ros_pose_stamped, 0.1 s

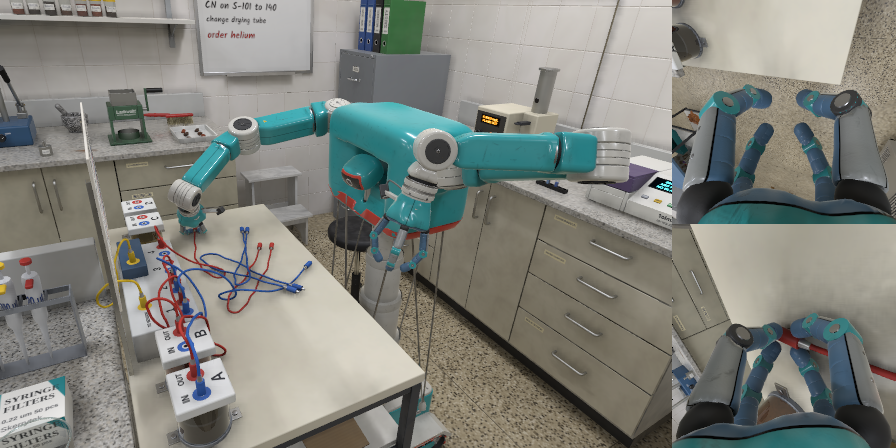R 532 -308 17, -19 -61 -77, 84 31 -44, 15, tips 0 -11 123, 17 0 121, 0 17 121, -13 0 124. L 324 441 244, 31 1 -95, -67 -70 -22, 34, tips 0 24 123, 23 0 123, 0 -24 123, -23 0 123. Base. Camera 760 979 649, -45 -78 -44, -87 49 4
right_pose: {position: {x: 0.5325, y: -0.3081, z: 0.0174}, orientation: {x: 0.490, y: 0.804, z: -0.327, w: 0.083}}
right_gripper: {position: 0.0153}
right_thumb: {thumb_x: 0.0000, thumb_y: -0.0113, thumb_z: 0.1235}
right_index: {index_x: 0.0171, index_y: 0.0000, index_z: 0.1212}
right_middle: {middle_x: 0.0000, middle_y: 0.0175, middle_z: 0.1213}
right_ring: {ring_x: -0.0130, ring_y: 0.0000, ring_z: 0.1236}
left_pose: {position: {x: 0.3241, y: 0.4412, z: 0.2437}, orientation: {x: -0.912, y: 0.380, z: -0.141, w: 0.063}}
left_gripper: {position: 0.0341}
left_thumb: {thumb_x: 0.0000, thumb_y: 0.0239, thumb_z: 0.1233}
left_index: {index_x: 0.0234, index_y: 0.0000, index_z: 0.1228}
left_middle: {middle_x: 0.0000, middle_y: -0.0236, middle_z: 0.1227}
left_ring: {ring_x: -0.0232, ring_y: 0.0000, ring_z: 0.1231}
base: {forward: 0.0000, left: 0.0000, turn_left: 0.000}

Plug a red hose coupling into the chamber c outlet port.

right_pose: {position: {x: 0.5313, y: -0.3096, z: 0.0125}, orientation: {x: 0.488, y: 0.805, z: -0.329, w: 0.082}}
right_gripper: {position: 0.0143}
right_thumb: {thumb_x: 0.0000, thumb_y: -0.0053, thumb_z: 0.1235}
right_index: {index_x: 0.0207, index_y: 0.0000, index_z: 0.1228}
right_middle: {middle_x: 0.0000, middle_y: 0.0212, middle_z: 0.1228}
right_ring: {ring_x: -0.0070, ring_y: 0.0000, ring_z: 0.1236}
left_pose: {position: {x: 0.3249, y: 0.4405, z: 0.2438}, orientation: {x: -0.912, y: 0.380, z: -0.141, w: 0.063}}
left_gripper: {position: 0.0344}
left_index: {index_x: 0.0233, index_y: 0.0000, index_z: 0.1228}
left_middle: {middle_x: 0.0000, middle_y: -0.0239, middle_z: 0.1229}
left_ring: {ring_x: -0.0236, ring_y: 0.0000, ring_z: 0.1232}
base: {forward: 0.0001, left: 0.0000, turn_left: 0.000}
